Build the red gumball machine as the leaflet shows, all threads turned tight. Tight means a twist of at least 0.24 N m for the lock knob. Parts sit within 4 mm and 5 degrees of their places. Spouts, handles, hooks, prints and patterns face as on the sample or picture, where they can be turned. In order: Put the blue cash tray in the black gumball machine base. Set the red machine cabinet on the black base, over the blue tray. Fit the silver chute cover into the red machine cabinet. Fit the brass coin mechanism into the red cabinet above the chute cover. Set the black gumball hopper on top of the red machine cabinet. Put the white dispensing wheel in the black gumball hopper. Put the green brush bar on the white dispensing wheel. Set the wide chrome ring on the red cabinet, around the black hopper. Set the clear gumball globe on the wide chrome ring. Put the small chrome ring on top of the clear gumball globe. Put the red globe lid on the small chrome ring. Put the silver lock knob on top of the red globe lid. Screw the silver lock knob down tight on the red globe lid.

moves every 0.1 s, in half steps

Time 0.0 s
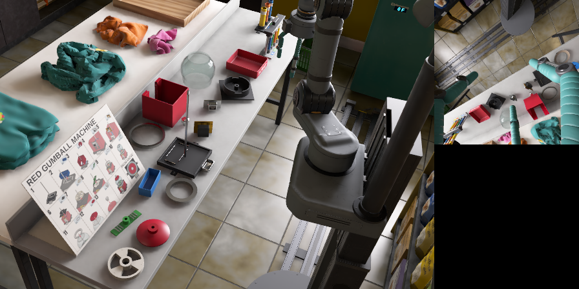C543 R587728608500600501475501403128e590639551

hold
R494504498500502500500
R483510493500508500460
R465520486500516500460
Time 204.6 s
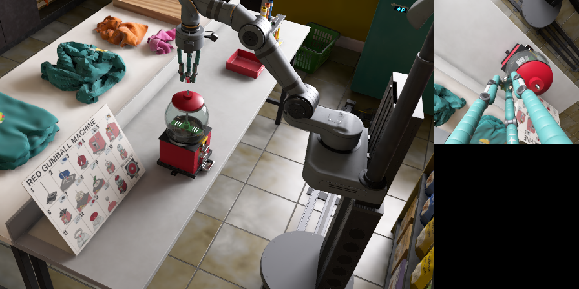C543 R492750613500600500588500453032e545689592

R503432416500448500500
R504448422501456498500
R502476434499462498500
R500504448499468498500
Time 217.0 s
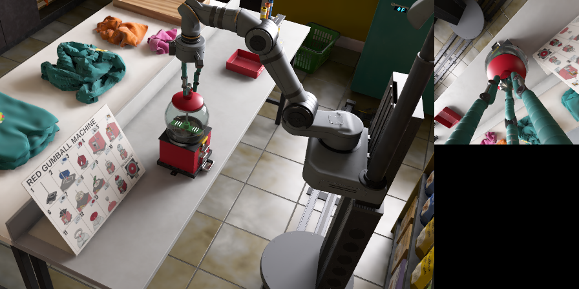C543 R493751595499600500450500413032e549683575

R498500499499606502500
R498500499499606502500e494508484
R498500499499606502500
R498500499499606502500
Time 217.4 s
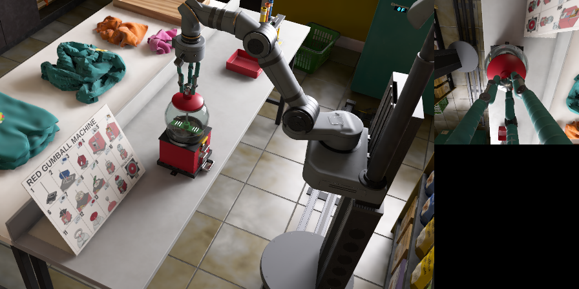C543 R493751595499600500403500474032e547684572

R498500499499604502500
R498500499500604500500
R498500499499606502500
R498500499499606502500
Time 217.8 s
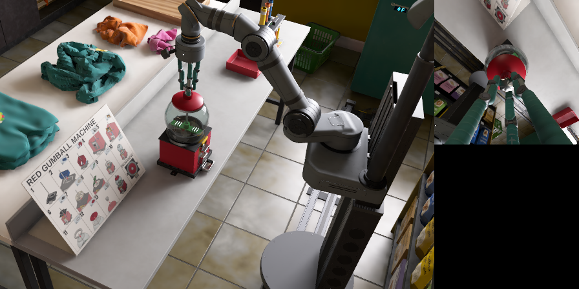C543 R493751595499600500413499549032e547686571

R498500499500606500500
R498500499500606500500
R498500499499604502500
R498500499500604500500
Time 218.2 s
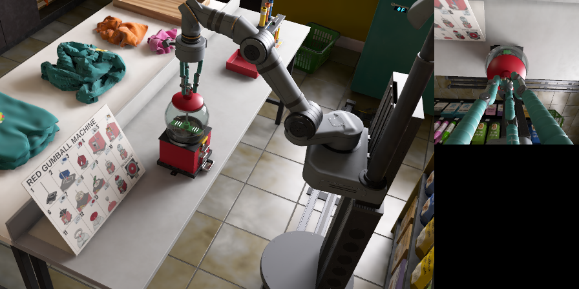C543 R493751595499600500464499593032e546688570

R498500499500606500500e491522493
R498500499499606502500
R496500499500606500500
R496500499500606500500
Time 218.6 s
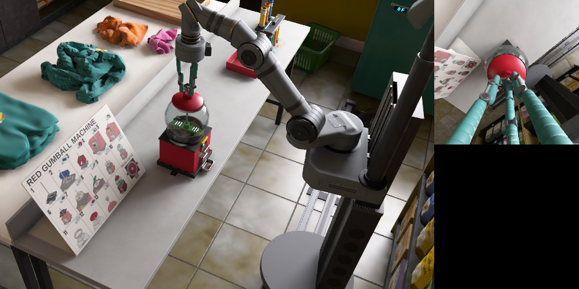C543 R493751595500600500549500587032e544693569

R496500499499598502500
R496500499499562502500
hold
hold
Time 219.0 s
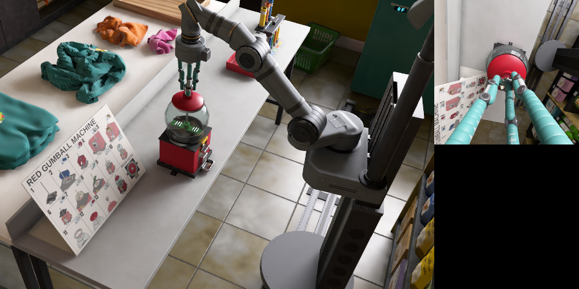C543 R493751595500600501583500555032e543695569

hold
R496500499499500502511
hold
R498500499
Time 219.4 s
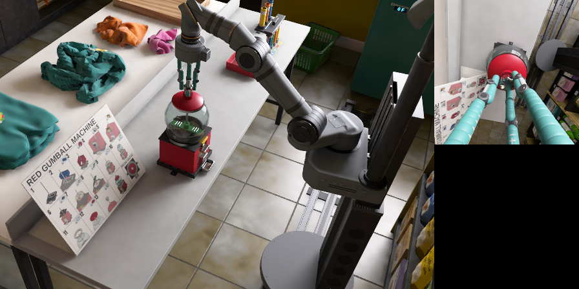C543 R493751595499600500583501555040e543695568

R502500501500498500500
R502500501500474500500
R500500500500430500500
R500500500500398500500
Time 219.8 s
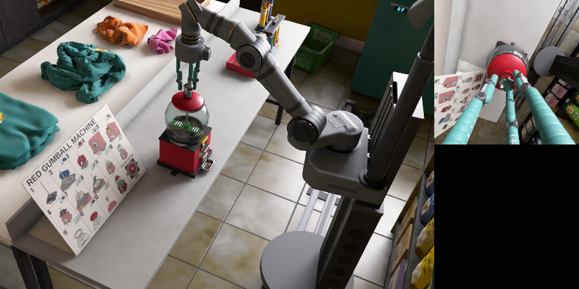C543 R493751595499600500575501566043e544693569

R499500502502388501500
R499498502502388501500
R500498500500388500500
R500500500500388500500
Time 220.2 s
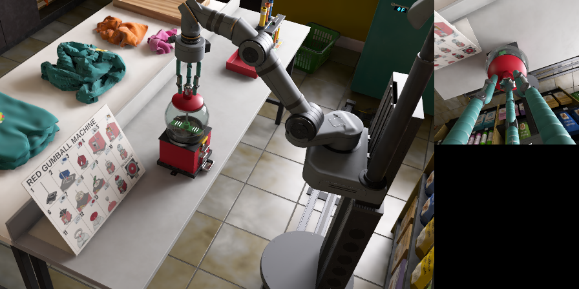C543 R493751595499600501492499600043e545689569

R500500500500388500500
R500500500500388500500
R500500500500388500500
R500500500500388500500e506494502
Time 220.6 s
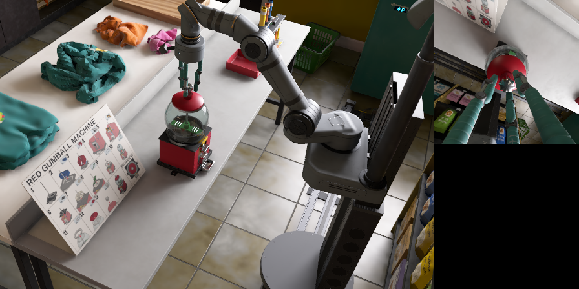C543 R493751595500600500421499561043e546686571

R500500500499388502500
R501500498500388500500
R502500501500388500500
R501500502500388500500
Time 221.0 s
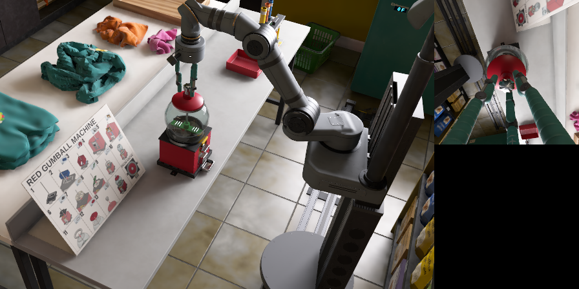C543 R493751595499600501401499483043e547684572

R499500502500388500500
R500500500500388500500
R500500500500388500500
R500500500500388500500
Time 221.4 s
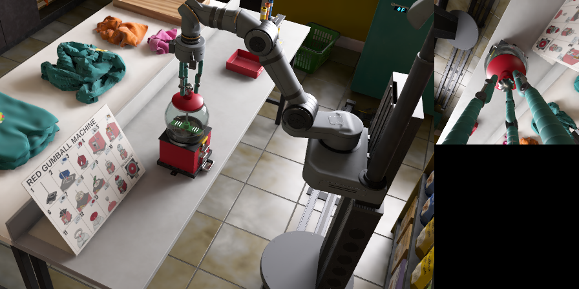C543 R493751595499600501446500416043e549683574

R500500500500388500500
R500500500500388500500
R500500500500388500500
R500500500500388500500
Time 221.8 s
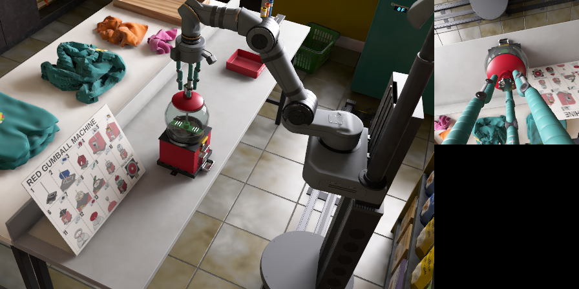C543 R493751595499600501526501403043e550682577

R500500500500388500500
R500500500500388500500
R500500500500386500500
R500500500500386500500
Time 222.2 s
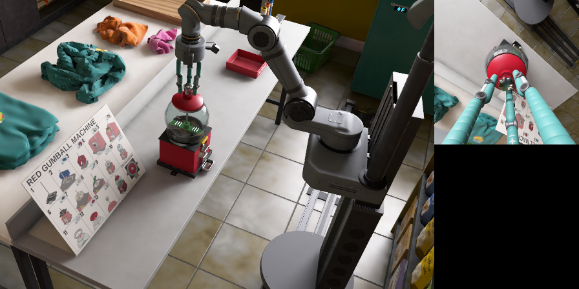C543 R493751595499600500589501455043e551681580

R499500502500388500500
R499500502500414500500
R500500500500458500500
R501500498500488500500
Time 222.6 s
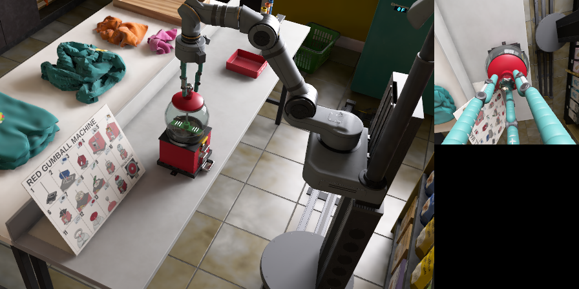C543 R493751595499600500599501512043e551682582

hold
R500500500500502500478
hold
hold
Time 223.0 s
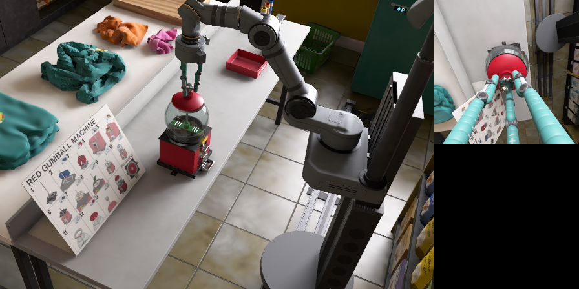C543 R493751595499600500599501514035e551682582

hold
hold
hold
hold
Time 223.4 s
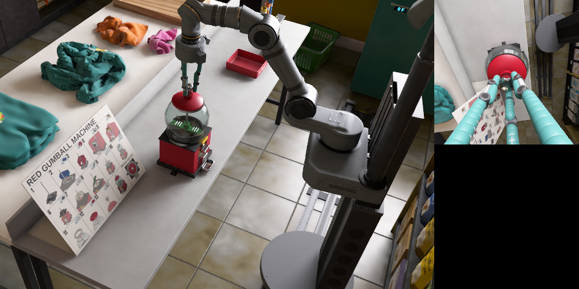C543 R493751595499600500599501513032e551682582

hold
R500500500500522500500
R500500500500564500500e498498485
R500500500500594500500
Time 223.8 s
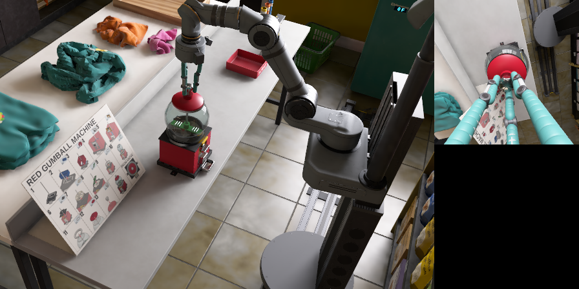C543 R493751595499600500600501492032e551682580

R498500499500604500500
R498500499500606500500
R498500499500606500500
R498500499500606500500
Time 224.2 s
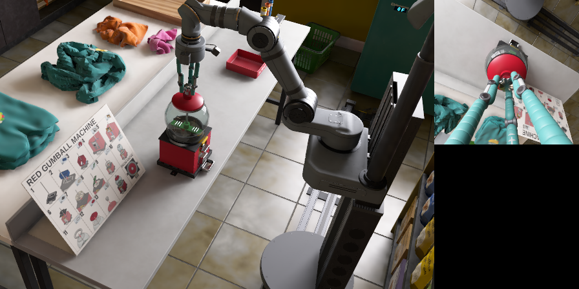C543 R493751595499600500566501425032e550682578

R498500499500606500500
R498500499500604500500
R498500499500604500500
R498500499500606500500
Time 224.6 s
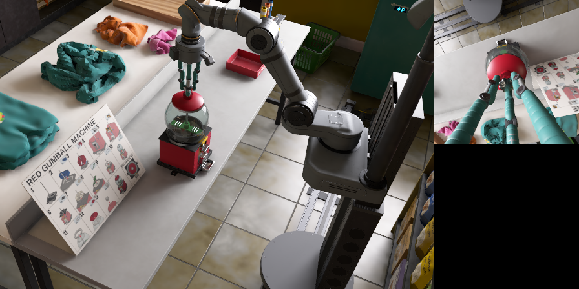C543 R493751595499600501494501400032e549682576

R498500499499606502500
R498500499499606502500
R498500499499606502500
R498500499499606502500
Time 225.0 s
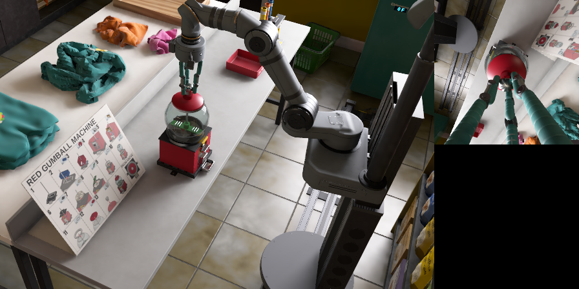C543 R493751595499600501425500434032e548683574

R498500499499606502500
R498500499499606502500
R498500499499606502500
R498500499499604502500
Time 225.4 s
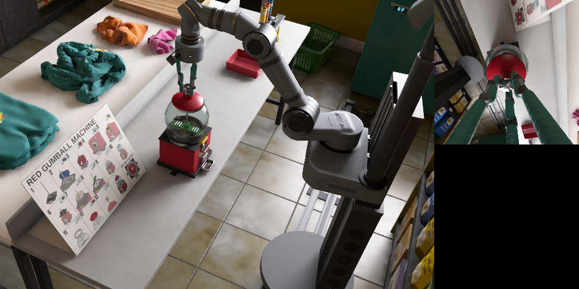C543 R493751595500600501400500506032e547685572

R498500499499604502500e495514488
R498500499499606502500
R498500499499606502500
R498500499499606502500
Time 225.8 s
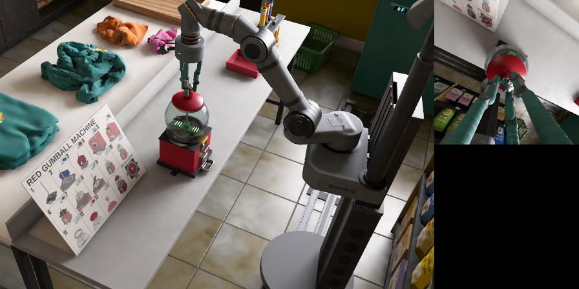C543 R493752595500600500433500575032e546688570

R498500499499606502500
R498500499499606502500
R498500499499604502500
R498500499499604502500
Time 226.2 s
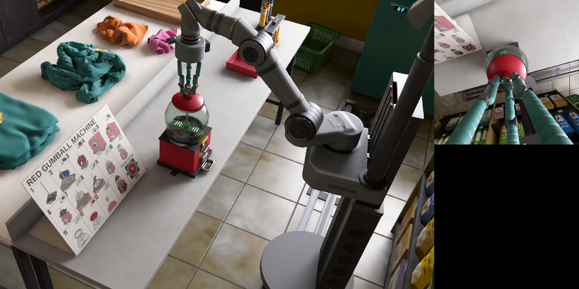C543 R493752595500600500505500600032e545690569

R498500499499606502500
R498500499499606502500
R498500499499606502500e493522496
R498500499499582502500
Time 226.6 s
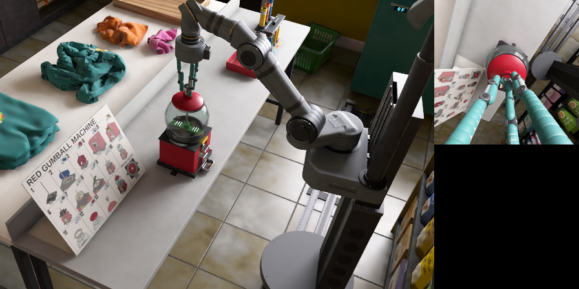C543 R493752595500600500574500567032e544694569

R498500499500540500500
hold
hold
R498500499500500500511
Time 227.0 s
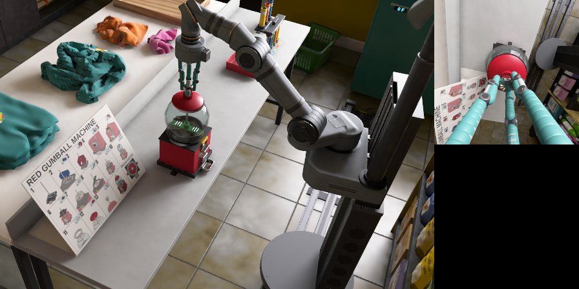C543 R493752595500600500585500553032e543695569

hold
hold
R500500500
R500500500502492501500
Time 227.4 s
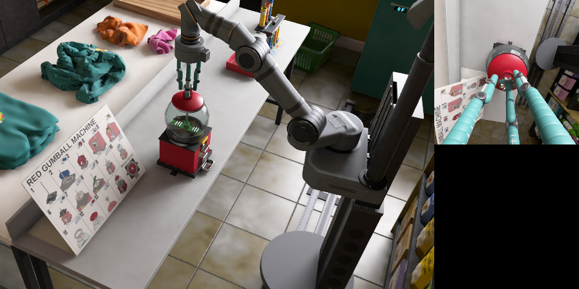C543 R493752595499600500585500552043e543695569

R500500500502456501500
R500500500500416500500
R499498502500398500500
R501500502500396500500
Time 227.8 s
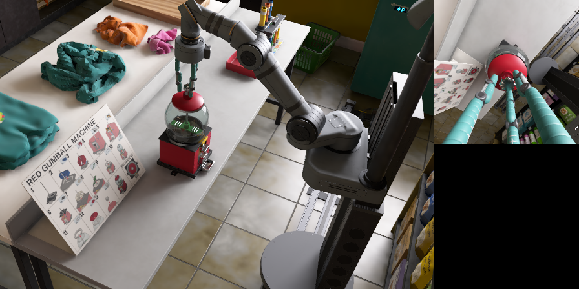C543 R493752595499600501557500582043e544692569

R500500500500394500500
R501500498500394500500
R500500500500394500500
R500500500500394500500
